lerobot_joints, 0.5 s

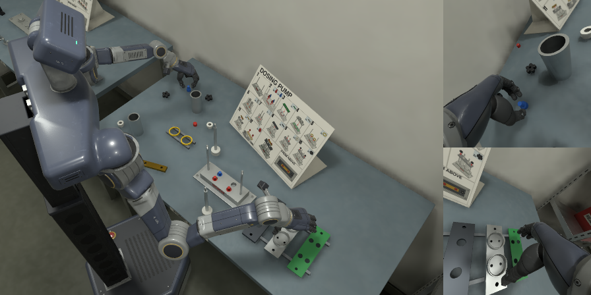R joints 62 37 -36 83 30 -76 -12, 518 -464 983, 0 0 -100, 98 -17 0, 96, tips 15 -13 123, 21 105 124, 4 106 125, -12 107 121, -28 105 102. L joints 75 60 -93 71 79 -44 -28, 527 397 899, -1 0 -100, -94 34 1, 28, tips 15 -26 125, 23 -68 126, 6 -69 126, -10 -40 66, -21 -39 60. Torso joints 689. Base. Camera 65 -837 2123, 28 54 -79, 89 -46 0
{"right_j1.pos": 61.6, "right_j2.pos": 36.7, "right_j3.pos": -35.6, "right_j4.pos": 82.8, "right_j5.pos": 30.3, "right_j6.pos": -76.2, "right_j7.pos": -12.1, "right_grip.pos": 100, "right_thumb_x.pos": 15.2, "right_thumb_y.pos": -12.5, "right_thumb_z.pos": 122.9, "right_index_x.pos": 21.4, "right_index_y.pos": 105.4, "right_index_z.pos": 124.0, "right_middle_x.pos": 4.3, "right_middle_y.pos": 105.9, "right_middle_z.pos": 125.4, "right_ring_x.pos": -12.4, "right_ring_y.pos": 107.1, "right_ring_z.pos": 121.3, "right_little_x.pos": -28.0, "right_little_y.pos": 104.5, "right_little_z.pos": 102.1, "left_j1.pos": 75.0, "left_j2.pos": 60.0, "left_j3.pos": -93.1, "left_j4.pos": 71.3, "left_j5.pos": 78.8, "left_j6.pos": -44.3, "left_j7.pos": -28.2, "left_grip.pos": 29, "left_thumb_x.pos": 15.3, "left_thumb_y.pos": -25.6, "left_thumb_z.pos": 124.6, "left_index_x.pos": 23.5, "left_index_y.pos": -68.5, "left_index_z.pos": 125.5, "left_middle_x.pos": 6.3, "left_middle_y.pos": -68.6, "left_middle_z.pos": 125.7, "left_ring_x.pos": -10.0, "left_ring_y.pos": -40.2, "left_ring_z.pos": 65.9, "left_little_x.pos": -21.3, "left_little_y.pos": -39.2, "left_little_z.pos": 59.5, "t1.pos": 688.8, "forward.pos": 0.0, "left.pos": 0.0, "turn_left.pos": 0.0}

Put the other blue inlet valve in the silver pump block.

{"right_j1.pos": 61.6, "right_j2.pos": 36.7, "right_j3.pos": -35.6, "right_j4.pos": 82.9, "right_j5.pos": 30.3, "right_j6.pos": -76.2, "right_j7.pos": -12.1, "right_grip.pos": 100, "right_thumb_x.pos": 15.3, "right_thumb_y.pos": -11.9, "right_thumb_z.pos": 122.8, "right_index_x.pos": 21.5, "right_index_y.pos": 105.0, "right_index_z.pos": 124.2, "right_middle_x.pos": 4.4, "right_middle_y.pos": 106.0, "right_middle_z.pos": 125.3, "right_ring_x.pos": -12.3, "right_ring_y.pos": 106.7, "right_ring_z.pos": 121.1, "right_little_x.pos": -28.6, "right_little_y.pos": 104.1, "right_little_z.pos": 102.5, "left_j1.pos": 74.9, "left_j2.pos": 59.4, "left_j3.pos": -93.2, "left_j4.pos": 70.6, "left_j5.pos": 78.7, "left_j6.pos": -43.7, "left_j7.pos": -28.9, "left_grip.pos": 17, "left_thumb_x.pos": 15.3, "left_thumb_y.pos": -31.6, "left_thumb_z.pos": 124.6, "left_index_x.pos": 23.5, "left_index_y.pos": -63.5, "left_index_z.pos": 125.5, "left_middle_x.pos": 6.3, "left_middle_y.pos": -62.6, "left_middle_z.pos": 125.7, "left_ring_x.pos": -10.0, "left_ring_y.pos": -40.2, "left_ring_z.pos": 65.9, "left_little_x.pos": -21.1, "left_little_y.pos": -39.2, "left_little_z.pos": 59.8, "t1.pos": 688.8, "forward.pos": -0.2, "left.pos": -0.2, "turn_left.pos": 0.0}
